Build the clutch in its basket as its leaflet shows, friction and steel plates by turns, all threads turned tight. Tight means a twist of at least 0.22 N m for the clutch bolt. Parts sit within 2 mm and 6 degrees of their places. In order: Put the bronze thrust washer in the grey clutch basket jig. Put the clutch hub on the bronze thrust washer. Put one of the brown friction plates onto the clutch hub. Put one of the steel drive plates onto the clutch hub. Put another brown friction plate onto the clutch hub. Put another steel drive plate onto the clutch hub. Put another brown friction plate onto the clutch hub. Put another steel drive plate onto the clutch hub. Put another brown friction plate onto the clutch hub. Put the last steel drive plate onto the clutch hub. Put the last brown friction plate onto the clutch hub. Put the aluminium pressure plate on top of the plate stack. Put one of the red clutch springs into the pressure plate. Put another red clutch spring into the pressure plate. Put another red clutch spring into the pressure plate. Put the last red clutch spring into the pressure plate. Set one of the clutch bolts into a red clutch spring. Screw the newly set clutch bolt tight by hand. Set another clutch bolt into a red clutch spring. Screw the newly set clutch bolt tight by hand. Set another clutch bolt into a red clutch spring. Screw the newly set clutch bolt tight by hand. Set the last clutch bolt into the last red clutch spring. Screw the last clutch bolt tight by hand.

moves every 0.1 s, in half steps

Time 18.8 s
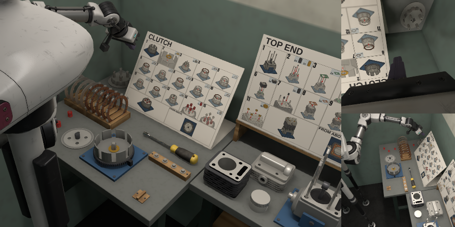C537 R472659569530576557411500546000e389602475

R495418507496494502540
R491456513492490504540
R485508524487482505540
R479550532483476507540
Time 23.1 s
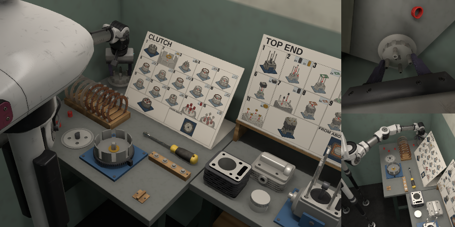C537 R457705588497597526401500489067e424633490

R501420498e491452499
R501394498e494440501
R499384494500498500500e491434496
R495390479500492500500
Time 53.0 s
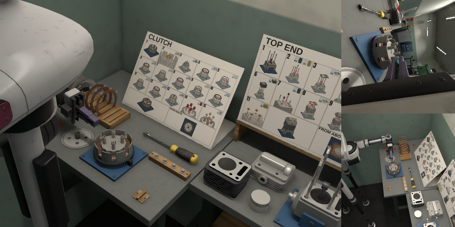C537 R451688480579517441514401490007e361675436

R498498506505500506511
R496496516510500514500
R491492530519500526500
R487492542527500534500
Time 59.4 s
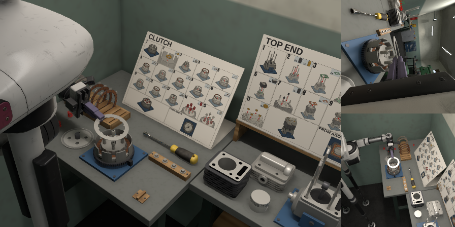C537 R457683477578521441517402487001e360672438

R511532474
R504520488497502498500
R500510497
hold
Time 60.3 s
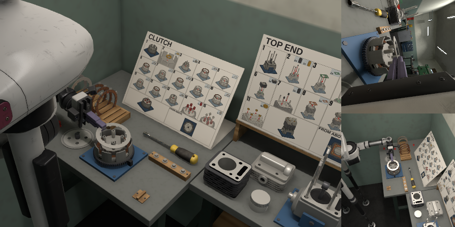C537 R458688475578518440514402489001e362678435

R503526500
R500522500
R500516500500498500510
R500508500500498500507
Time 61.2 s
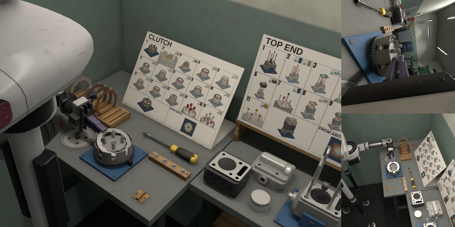C537 R459693475579518441514402490006e363680434

R487494511
R476490520e494486508
R472482522e490480510
R478474516
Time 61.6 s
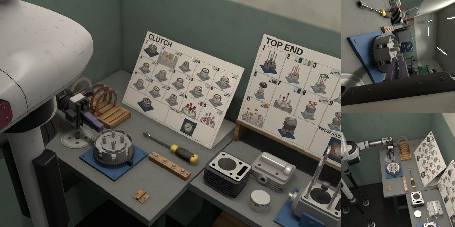C537 R455691478579518441514402490006e362677435

R486480510
R495492504
hold
hold
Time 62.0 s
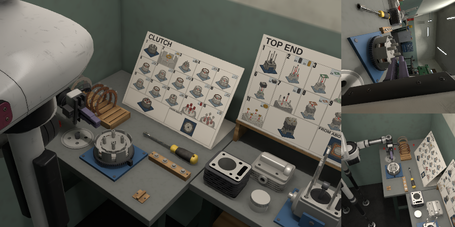C537 R453688479579518441514402490006e362676436

R501500498504502505494
R504500498511502513500
R507498497521504525500
R508496496530506537500e479434529
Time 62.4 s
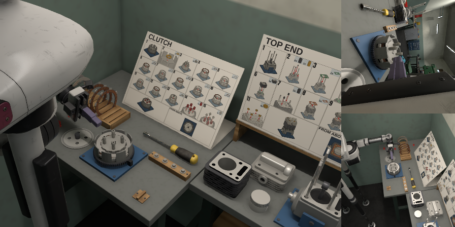C537 R454688479574533442526406480000e360672438

R508496496538508547500e478414538
R510498497543508550500e481404543
R510498497544508551500e487402542
R511498495545508550500e499396549
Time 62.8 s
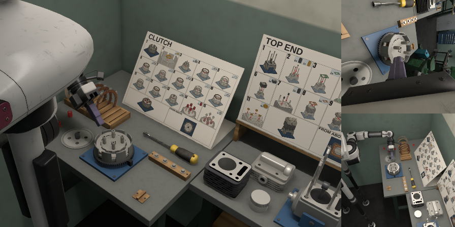C537 R456687478552571454553430453000e356654446

R511496495545508550500
R510496497545508550500
R510496497547508548500
R508498496546508545500
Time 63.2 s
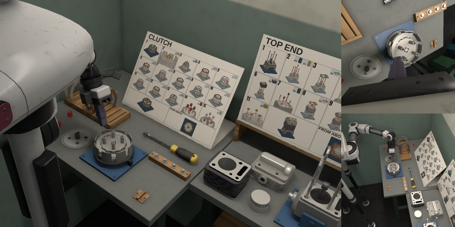C537 R458686478521596479568471432000e360633457

R507502497541508539500
R506506499532506531500
R504510498520504520500e533456529
R501510498512502511500e520478517
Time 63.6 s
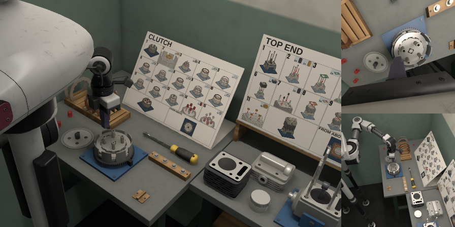C537 R459688477501600499568498427000e369620466

R500506500e510492507
hold
hold
hold
R500508500
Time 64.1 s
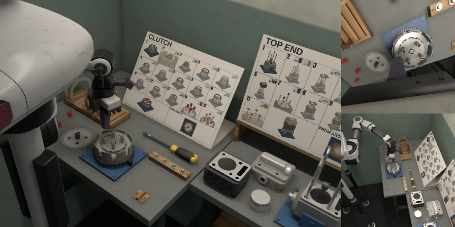C537 R459688477500600500568500427000e370619467

R500516500
R498526499
R498532499
R500532500
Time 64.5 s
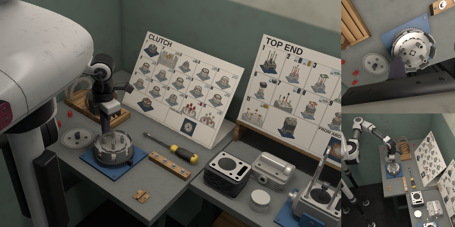C537 R459692477500600500568500427000e370621467

R500528500
R500520500
R500510500
hold
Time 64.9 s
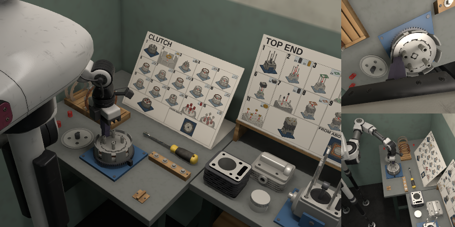C537 R459697477500600500568500426000e370624467

R500502500
hold
R499502502
R498500503
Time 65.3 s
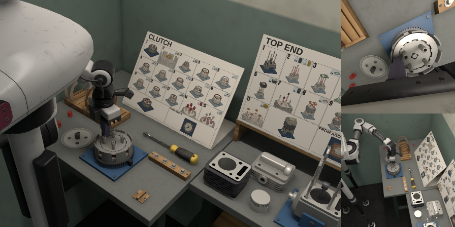C537 R459697477500600500568500426000e370624467

hold
R499500502
R500498500
R500492500
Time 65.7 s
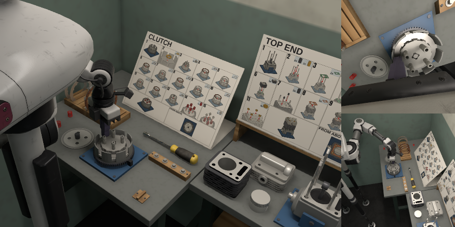C537 R459697478500600500568500427000e370624467

R500482500
R500470500
R500460500e496474495
R498464499
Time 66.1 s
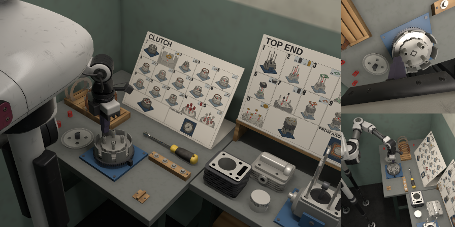C537 R459693478500600500568500427000e370621466

R500474500
R500486500
hold
R500500500
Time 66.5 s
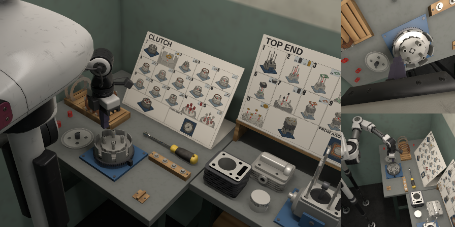C537 R458688478500600500568500426000e369619466

hold
R500500503500500500518
R496498512504498498500
R493494527506496495500
R487488549510494490500
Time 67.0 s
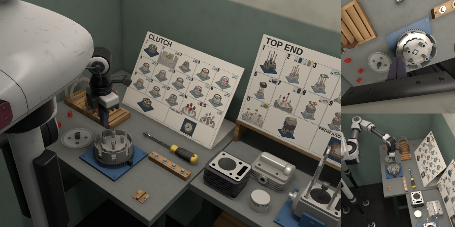C537 R458687481502600503569500428008e368619465

R483482572513492485500
R475478593518488481500e466508461
R473476606521486481500e464510462
R471476609524486480500e468520465
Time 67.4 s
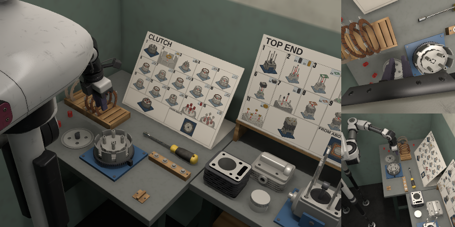C537 R452683500514598516575500434018e361621458

R474478605523488482500e477522474
R477488587519490484500e482526480
R482496566514492488500e488524486
R491502540510494493500e493516493
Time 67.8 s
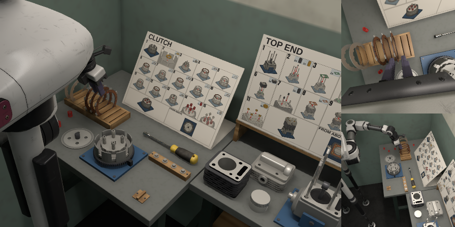C537 R448681517522593528579500439018e358626454

R496508519e498510499
R500506507e497502498
R499502502501500498500
R500502500
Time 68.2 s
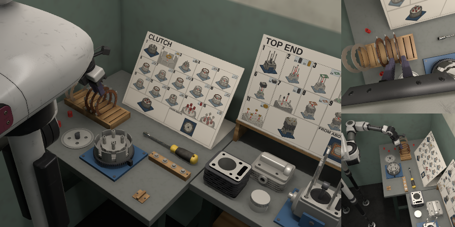C537 R448682518523593530580500440018e357627453

hold
hold
R502504501
R502510504
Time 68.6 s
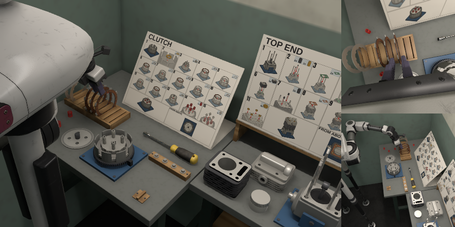C537 R448682518523592530580500440018e357627453

R505516506
R509520509
R509518509
R505512506
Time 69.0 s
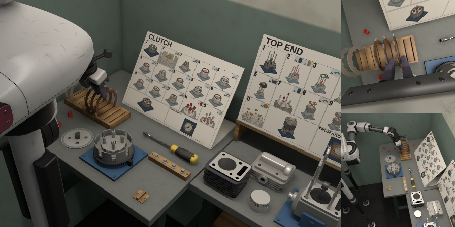C537 R449685520523592530580500440018e359629455

R502506504
hold
hold
R498500499500500500482
hold
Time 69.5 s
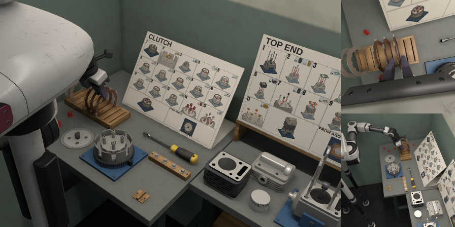C537 R449686520523592530580500440018e359630455

hold
hold
hold
hold
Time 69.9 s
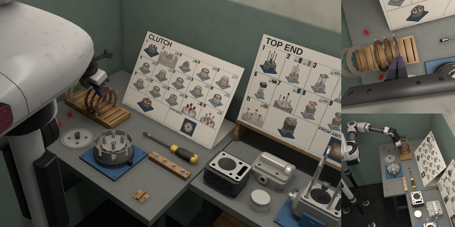C537 R449686520523592530580500440003e359630455

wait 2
R500496500
R500488500
R501478498498500499500
R500470497497500498500
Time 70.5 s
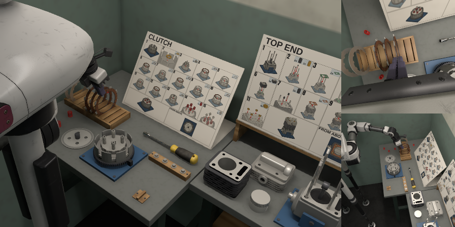C537 R449684520523592530580500440002e359629455

R500468493488504489500
R500470486477506481500
R500476476465508470500
R499480467457510464500e492546487
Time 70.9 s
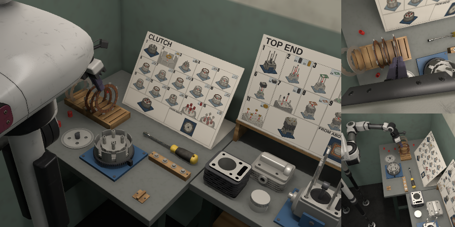C537 R449678517535592516576482438002e357632453

R501486457450512459500e495554489
R505486449449514458500e498562489
R507488439449514458500e500574486
R509488433449514458500e503576482
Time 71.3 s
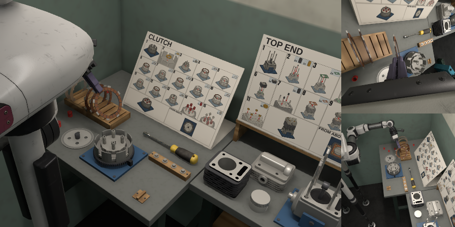C537 R450675507560578481560441446002e357644451

R512490422447514457500e505578479
R516490416447514457500e507580473
R519494408449514458500e508584464
R522500405451512462500
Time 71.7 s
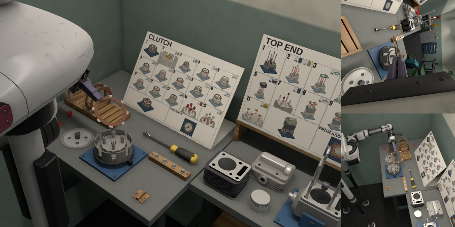C537 R453673490576545452533411469002e358660445

R519516418461510469500
R517536436470508476500
R510554463482506484500
R504558481e511534481
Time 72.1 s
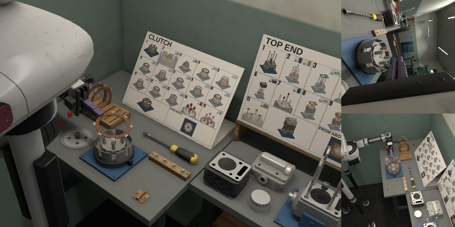C537 R457679477579518441514402489002e361676436

R501546496
R501528498
R500512500500500500500
hold
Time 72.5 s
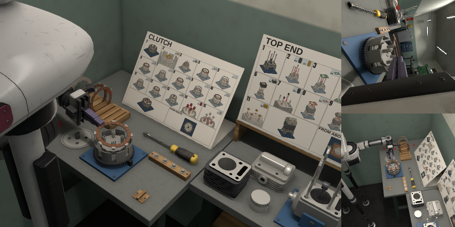C537 R457686476578517440514402489002e362678435

hold
hold
R502506501
R502514501500502500500
R502524501
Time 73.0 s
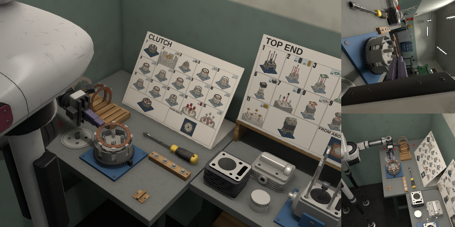C537 R457687476578517440514402489002e362679435

R502526501
R502522501
R500516500500500500510
R500508500500500500506
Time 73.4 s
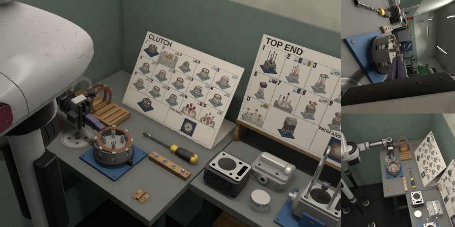C537 R457692476578517440513401489002e364681435

hold
hold
hold
hold
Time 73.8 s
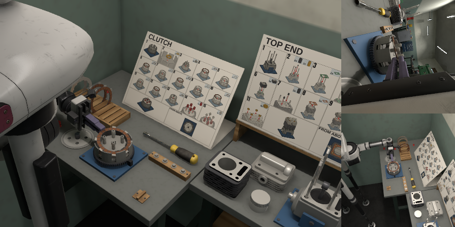C537 R457692476578517440513401489006e364681435

R499500502
R487496511
R476490520
R472480522e490478510
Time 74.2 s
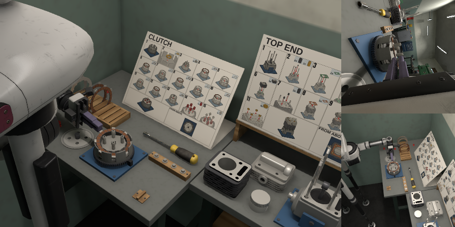C537 R454691479578517440513401489006e363680436

R477474515
R487480508
hold
hold
hold
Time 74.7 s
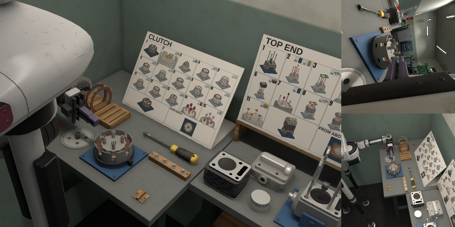C537 R452688480578517440513401489006e362677437

R497498508505500506512
R494496518510500514500
R488494533520500527500
R481492548528500537500
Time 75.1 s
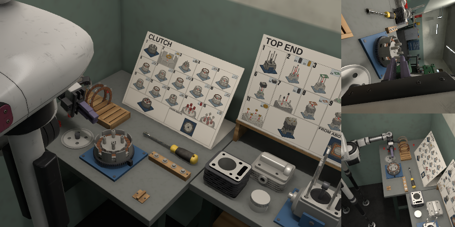C537 R450687485575533442526406480018e361672440

R473486565536500546500e483404552
R470484577538500550500e489392556
R463482589542498552500e500386559
R460482597542498552500e509392553
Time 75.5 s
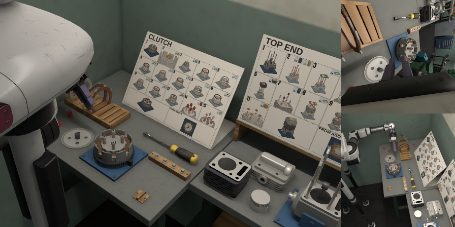C537 R443684501556570457556429457018e359652451

R457480605542500552500e520394554
R454476612540500551500e528398550
R452476618540498551500
R452478618537498548500
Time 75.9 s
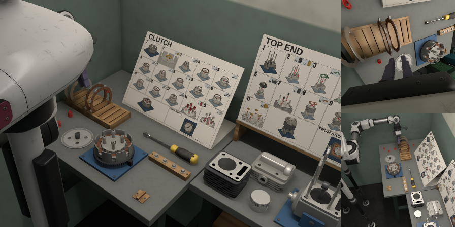C537 R433679524527594480575466443018e364631462

R454486612533500543500
R458494603529500538500e541450532
R466510579523500529500e531468522
R476522554518500520500
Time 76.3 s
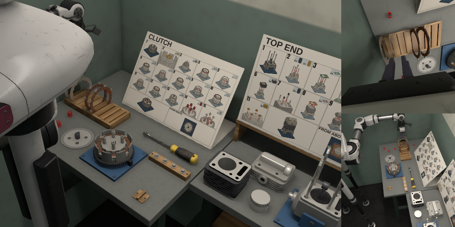C537 R426678542505600496579494439018e373621469

R486528530
R495526511
R499518502502498501500
hold
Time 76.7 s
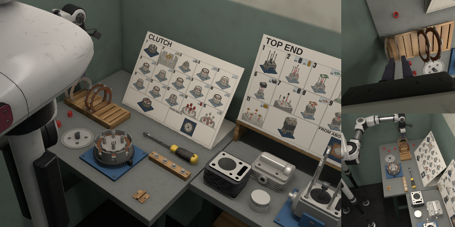C537 R424682545500600500580500440018e374622470

hold
hold
R500506500
R498512499
R500522497
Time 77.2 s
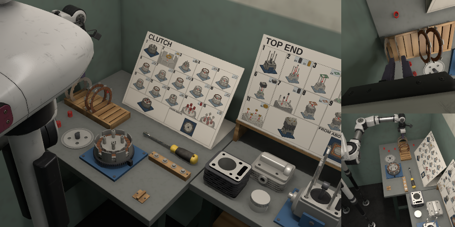C537 R424683545500600500580500440018e374623470

R498526496
R497524498
R498516499
R498510499
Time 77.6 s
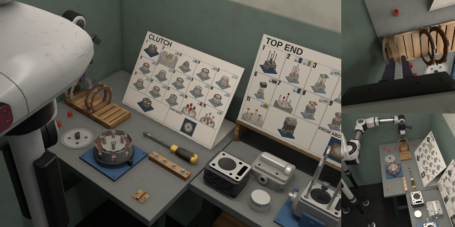C537 R424688545500600500580500440018e373625470

hold
hold
R500500500500502500482
hold
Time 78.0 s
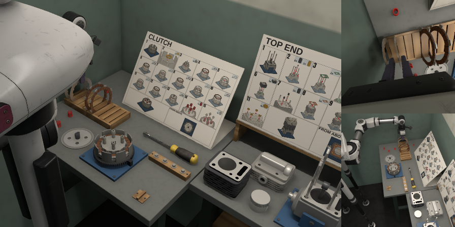C537 R424689545500600500580500439018e373626470

hold
hold
hold
hold
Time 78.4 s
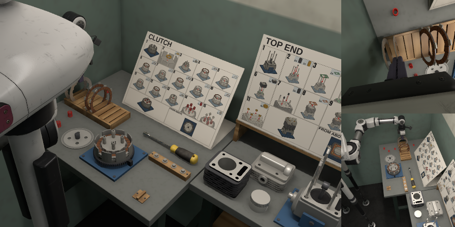C537 R424689545500600500579500439001e373626470

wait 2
R500494500
R500486500
R500474500e501478498
R500460500
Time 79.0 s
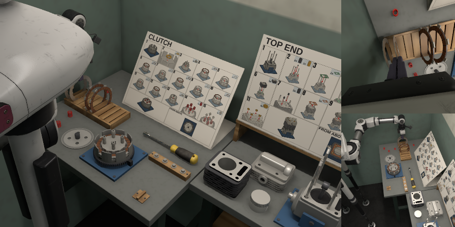C537 R424686545500600500579500439001e373624470

R500436500
R500416500
R500396500e510450500
R503390495498500499500e511446498
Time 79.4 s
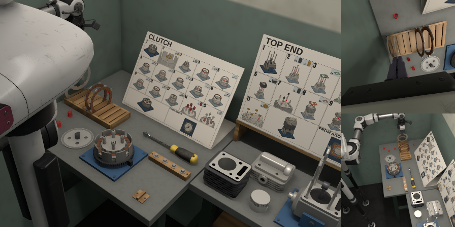C537 R424670545500600500579500439001e374616469

R510402483495500494500e506454495
R518428464491500489500
R531468436482500480500
R542502410477500471500
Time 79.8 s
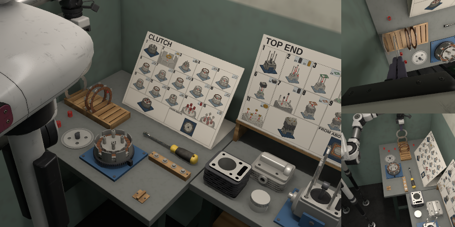C537 R426655540506600496579493439001e373611467

R549528395471500465500e452554468
R552538387469500461500e450568464
R554544384464500457500e454586465
R556546385464500454500e456598461
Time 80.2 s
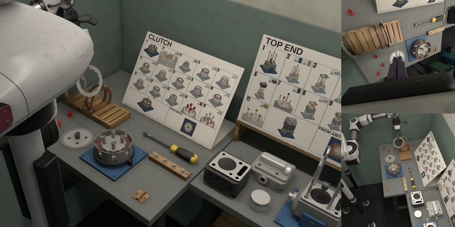C537 R438661516534591475572458445001e364624461

R553550388461500452500e464610457
R552552390460500449500e470624449
R551550394458500445500e480636442
R548552399458500445500e494642437
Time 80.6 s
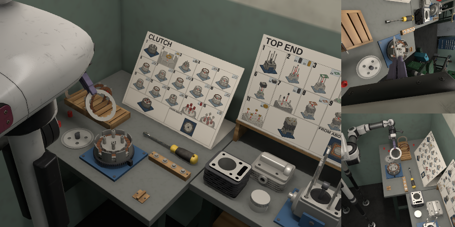C537 R449671493561564454551423461001e358648451

R544550411457500447500e508640434
R539550422460500449500e518630434
R529546442469500458500e524606443
R521542461478500472500
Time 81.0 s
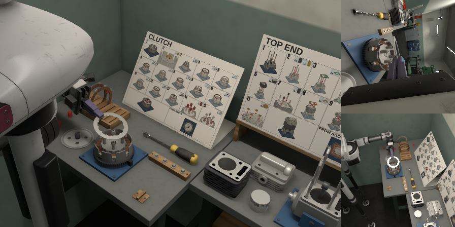C537 R457681478577526442521403484001e360673438

R511532481489500485500
R503524492495500494500
hold
hold
